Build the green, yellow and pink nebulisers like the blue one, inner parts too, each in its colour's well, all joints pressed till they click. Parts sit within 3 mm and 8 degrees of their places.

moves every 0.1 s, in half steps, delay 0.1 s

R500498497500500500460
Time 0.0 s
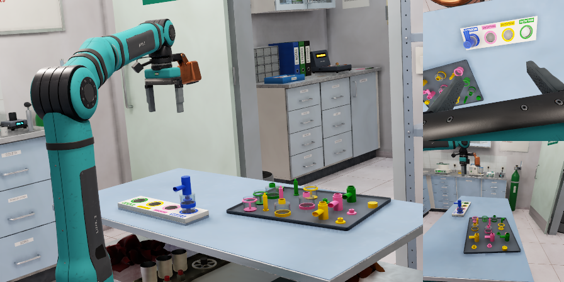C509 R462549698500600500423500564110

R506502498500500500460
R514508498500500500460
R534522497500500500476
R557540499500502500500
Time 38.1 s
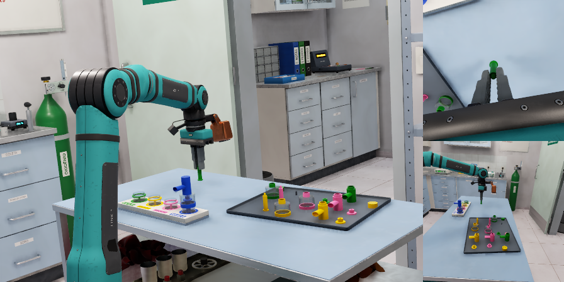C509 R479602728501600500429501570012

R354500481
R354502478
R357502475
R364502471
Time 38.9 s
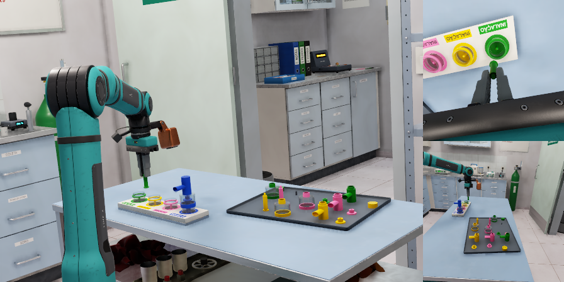C509 R436603722501600500429501570012

R482498493
hold
hold
hold
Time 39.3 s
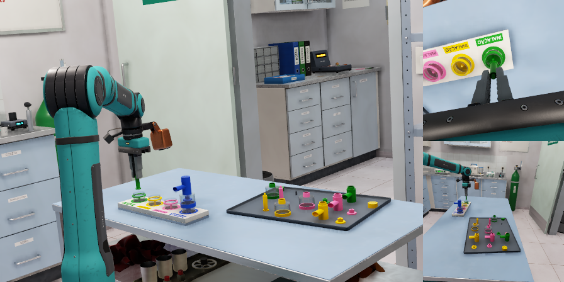C509 R431604721500600500429500570012

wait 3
R501496496
hold
hold
R501506496
R501518496500502500500
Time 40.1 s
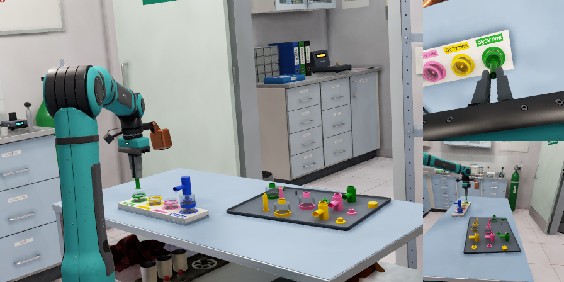C509 R431604720500600500429500570012

R500532497
R500542497
R500544497
R500542497
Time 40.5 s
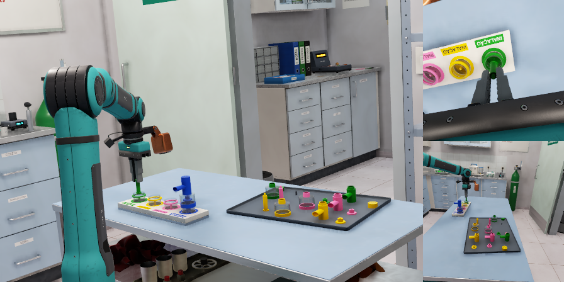C509 R432608720500600500430500571012

R501536499
R500530497
R500520497
hold
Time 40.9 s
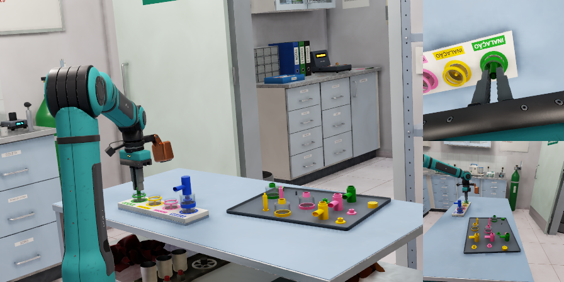C509 R432615720500600499430500571012

hold
hold
R500498497500500500513
hold
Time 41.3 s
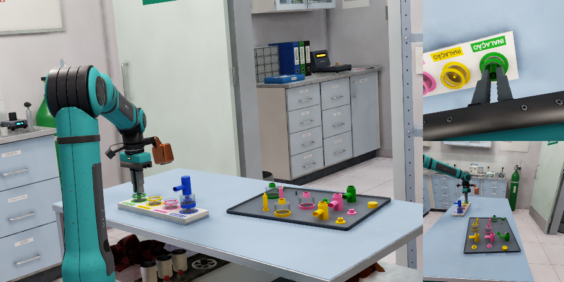C509 R432616720500600500430500571012

hold
hold
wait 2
R501484499
R503472497
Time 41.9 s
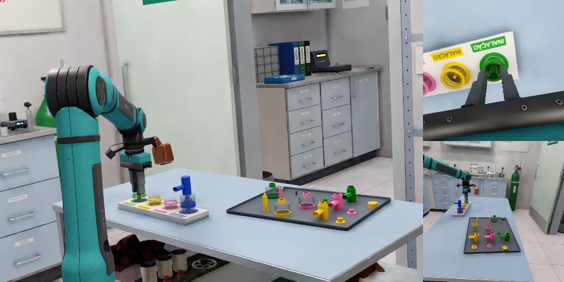C509 R431616720500600499430500571025

R511452494
R527442487
R556444474
R589454462500500500508
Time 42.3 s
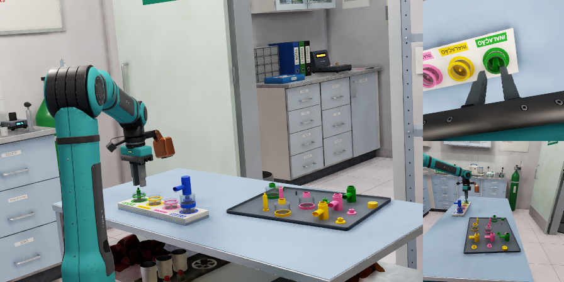C509 R434609719500600499430500571025

R614470450
R629482444
R634490442
R637496442
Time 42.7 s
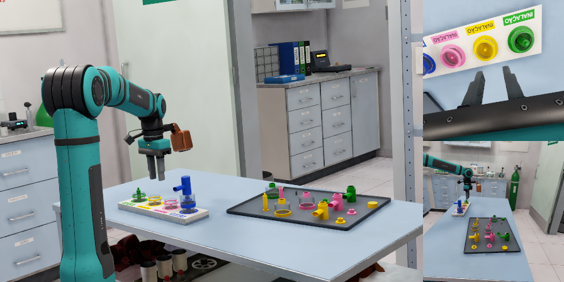C509 R451605712500600500430500571033

R637502442
R637506442
R637508442
R637508442
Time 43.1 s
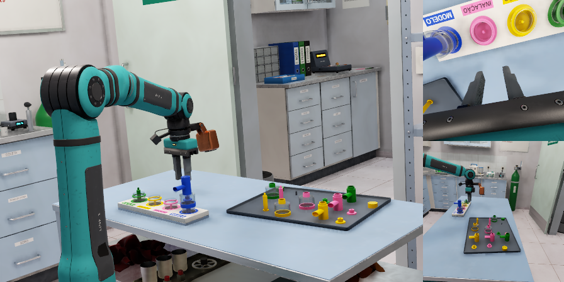C509 R473605704499600500430500571033

R637510442
R637510442
R637510442
R637510442
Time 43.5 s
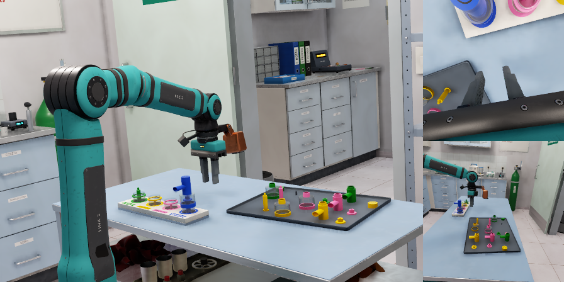C509 R494607695499600500430500571033

R637510442
R637508442
R629508444
R617508450
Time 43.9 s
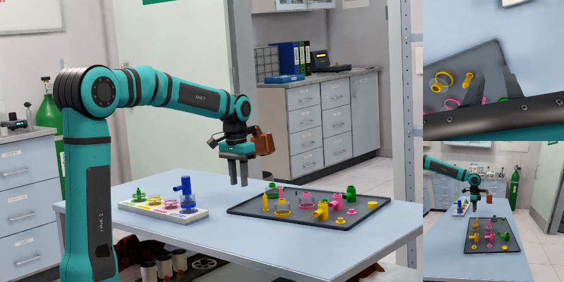C509 R516608686499600500430500571033

R592506462501500499500
R565504472
R538502484
hold
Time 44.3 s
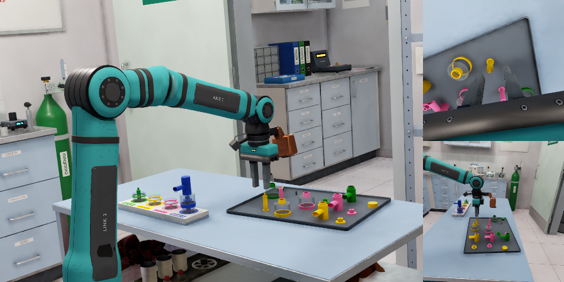C509 R530610680499600500430499571033

R506498497
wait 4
R497498500
hold
R497498500
R497498500
